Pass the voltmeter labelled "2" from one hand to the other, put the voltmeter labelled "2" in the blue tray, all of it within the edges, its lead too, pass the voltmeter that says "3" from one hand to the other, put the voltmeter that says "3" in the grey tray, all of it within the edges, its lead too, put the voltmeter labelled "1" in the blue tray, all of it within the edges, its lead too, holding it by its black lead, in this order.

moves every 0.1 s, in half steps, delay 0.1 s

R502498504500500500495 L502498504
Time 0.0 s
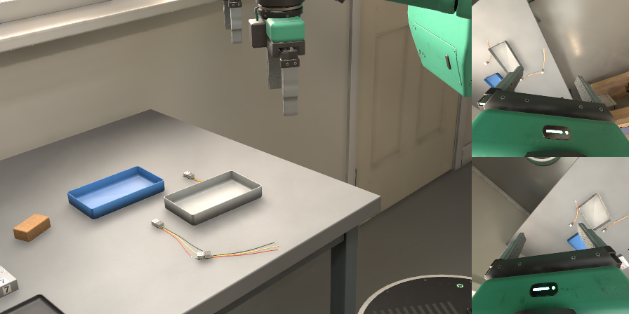C525 R496590597500600500513500401110e519548686 L516589489501600500513500401110e601547454

R500504500500492500500
R493514494500482500485
R486530487500464500500
R476544480500444500487 L503498501
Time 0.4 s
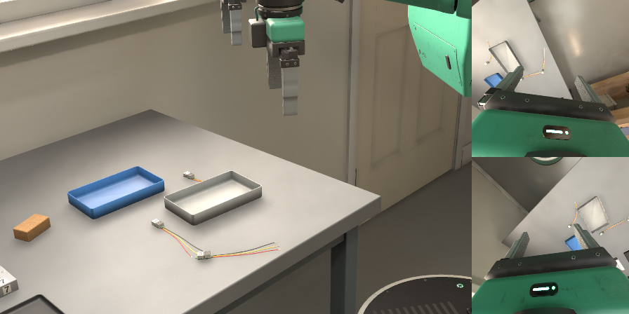C525 R495592596500600500522500402094e519549685 L516589490501600500513500401110e601547454

R471554473500430500500
R468554470498426501487e490532461
R468554470498424501500
R468552470498422501487
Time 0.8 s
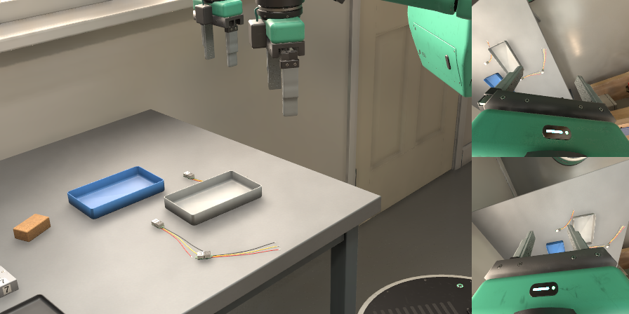C525 R488603590500600500566500425068e516557679 L516589489501600500513500401110e601547454

R468552470498422501500
R466550471499424503488
R467552468499424503500e498530455
R467554468501422502491e500528450
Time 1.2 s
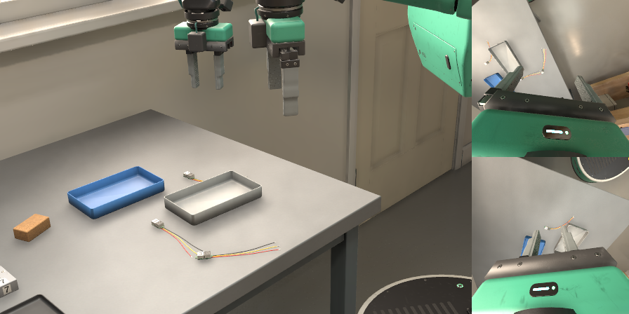C525 R480615583500600500596500473043e515564671 L516589489501600500513500401110e601547454

R468556470500422500500e501530447
R468560470498422501500e503538451
R468566470498424501500e507540449
R468576472499426503500e507544440
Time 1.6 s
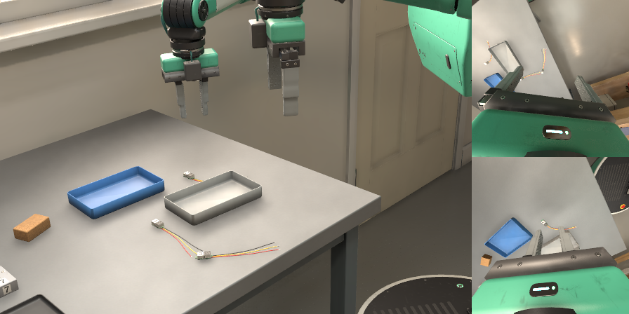C525 R473628576501600500596499529034e515571661 L516589489501600500513500401110e601547454

R472584475499434503500e509546446
R478586479498448501500e513548449
R486578488498464501500e510546463
R494552496499482503500
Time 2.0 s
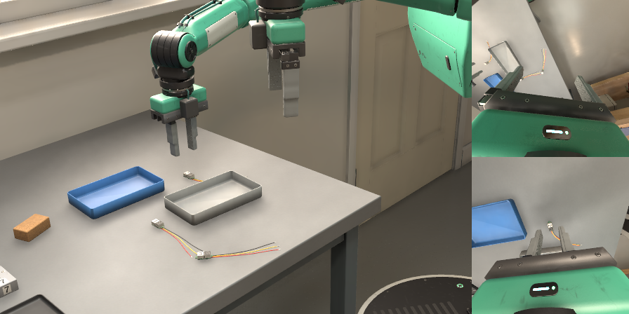C525 R467647571501600500573499569034e517582648 L516589489501600500513500401110e601547454

R498530501499494503500
L502494504
R503500501
hold
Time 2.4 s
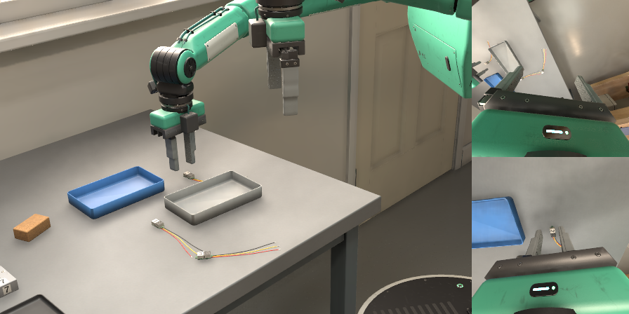C525 R466652570500600500571500571034e518584648 L516589489501600500513500401110e601547454

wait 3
R503496503
R504494505
hold
hold
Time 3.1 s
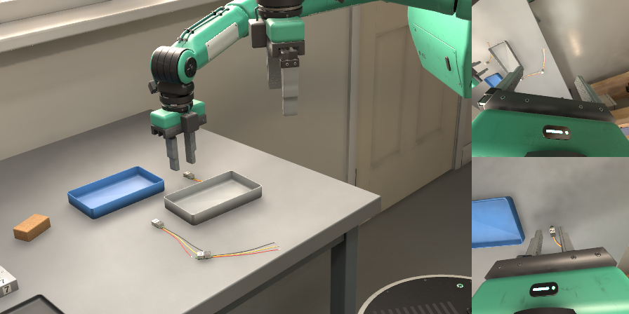C525 R466651571500600500571500571034e517584648 L516589489501600500513500401110e601547454

R503498503
hold
R503500503500500500494
R502508506
R503518507500502500500
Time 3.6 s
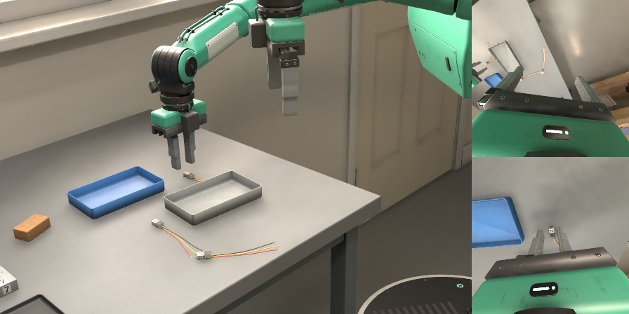C525 R467652571500600500571500571028e517584649 L516589489501600500513500401110e601547454

R503522507
R502520506500500500494
R502516504
R503510503
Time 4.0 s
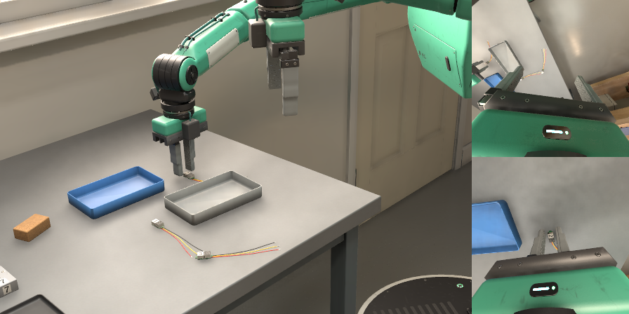C525 R467656572500600500571500570022e518586649 L516589489501600500513500401110e601547454

hold
hold
R501496502500502500486
hold
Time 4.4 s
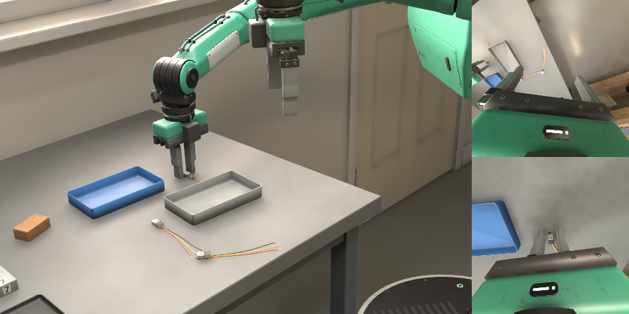C525 R467657572500600500571500570012e518587649 L516589489501600500513500401110e601547454

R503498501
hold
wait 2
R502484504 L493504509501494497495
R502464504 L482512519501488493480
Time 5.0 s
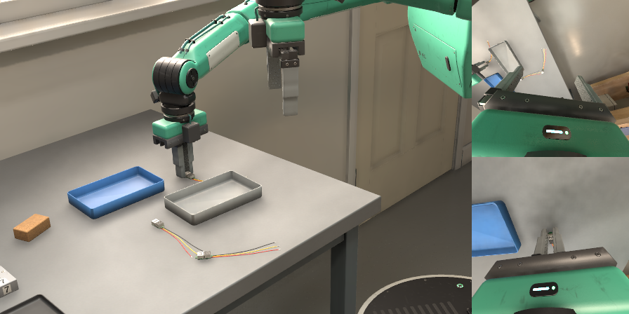C525 R467657572500600500572500570011e518587648 L516589489501600500513500401110e601547454

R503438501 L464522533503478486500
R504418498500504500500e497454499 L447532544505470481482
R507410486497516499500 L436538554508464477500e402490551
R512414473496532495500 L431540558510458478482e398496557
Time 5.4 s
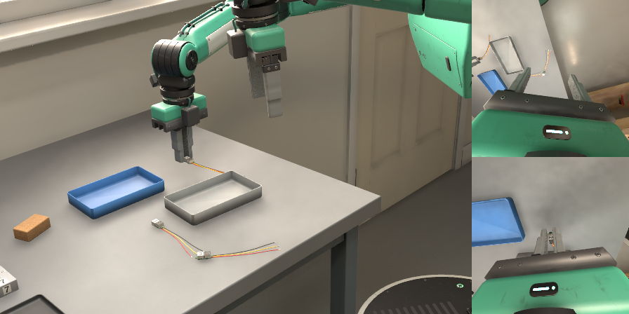C525 R467646571500600500572500569012e517581650 L509593495510599503528500404072e590545459

R521434452493552494505 L428540559512456477500
R525458437491566495500 L428544559515456478484
R528478429489574496500 L426544560517456480500
R528488427488576497500 L426546560517456480493
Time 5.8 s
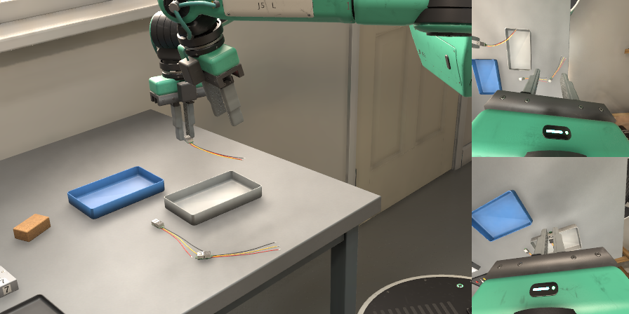C525 R470632562502600495592500540011e518574644 L493603507525595517557500418037e570547472

R528496427487578499500 L430550560518458481500
R527500430487576501500 L435556556520462485500e434554563
R528502434488572503500 L448560546518468490500
R525502441488564503500e513500460 L460560534512474493500
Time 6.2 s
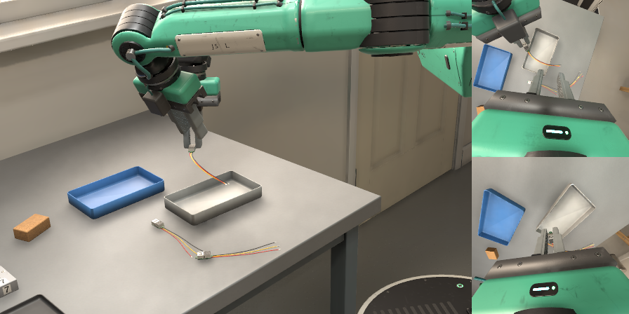C525 R475631546498599486599500485011e520576636 L478614519530588538579499438030e554557485

R519502457492548501500 L478548520507484497500
R511500476494530502500 L491532510
R505500491 L500514504501498502500
R504498500498504501500 L502502504
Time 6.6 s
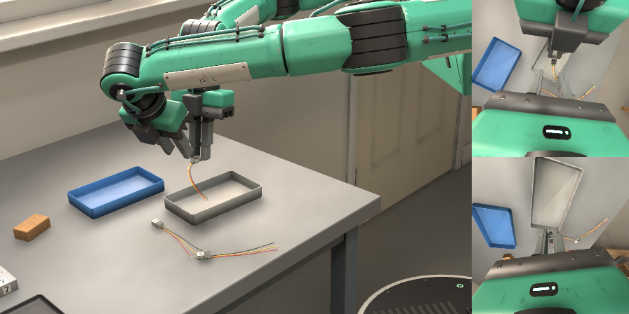C525 R478632536490598482587500451011e523575631 L472625524528584546586500449030e549564490

hold
hold
hold
R503496501 L503498501
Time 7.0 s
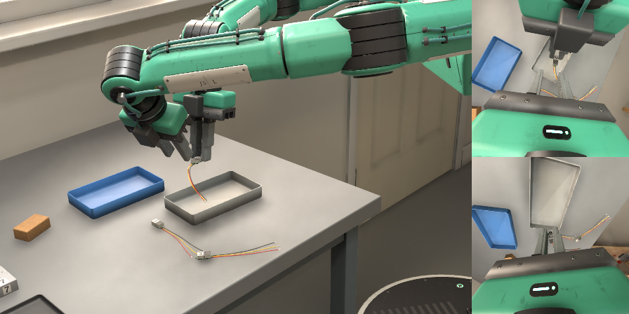C525 R479632535489598482586500449011e523575631 L472625524528584547586500449030e549565490

hold
L503496503
L504496505
L504496505
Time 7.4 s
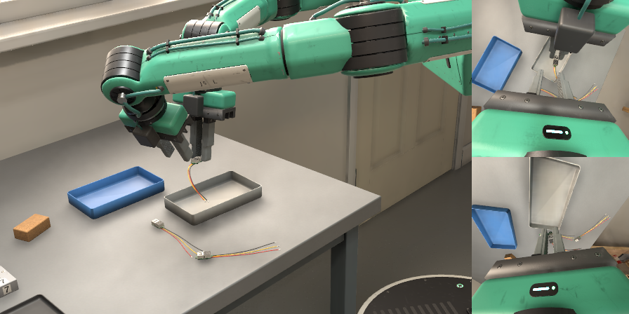C525 R479632535489598482586500449011e523575630 L472625524528584547586500449030e549565490

hold
hold
L515508511503498497500
L528518519505498496493
L529520522505498496500
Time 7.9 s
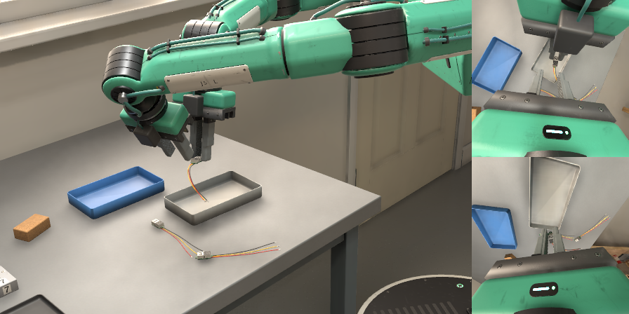C525 R479632535489598482586500449011e523575630 L474626525528583548586500450030e551566487

L525516522
L517512519502498499500
L511506515
hold
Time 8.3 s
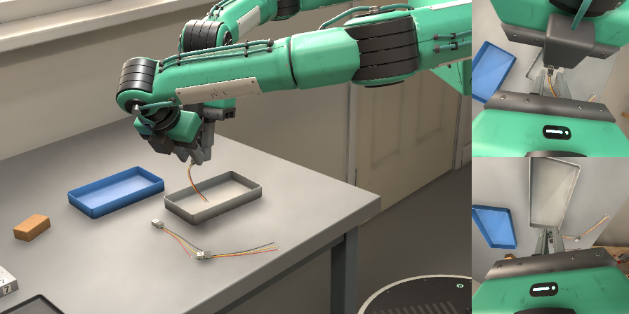C525 R479632535489598482586500449011e523575630 L478630529529582550587499450023e552567485

hold
L503498503
L503498503500500500485
hold
hold
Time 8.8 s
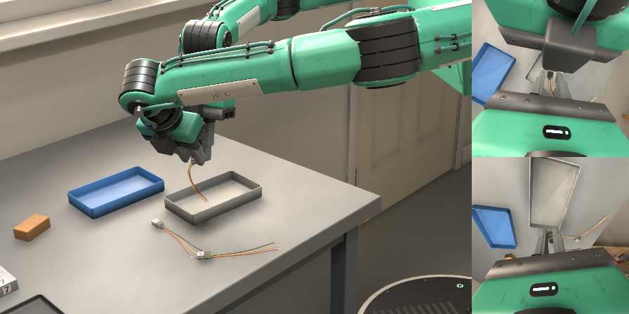C525 R479632535489598482586500449011e523575630 L478630530529582550587499451023e552567485

hold
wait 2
R502498504500500500523
hold
hold
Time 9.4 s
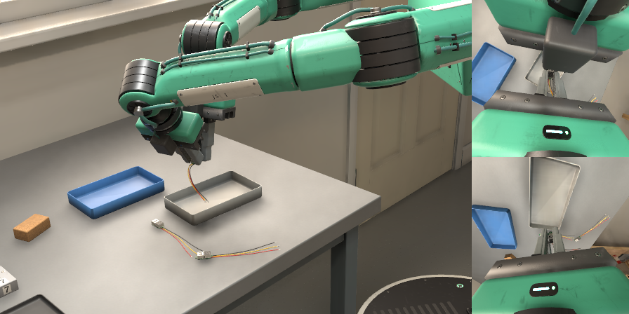C525 R479632535489598482586500449012e523575630 L478630530529582550587499451011e552567485

hold
R506498508
R513496520
R521496543 L502498504498506501500
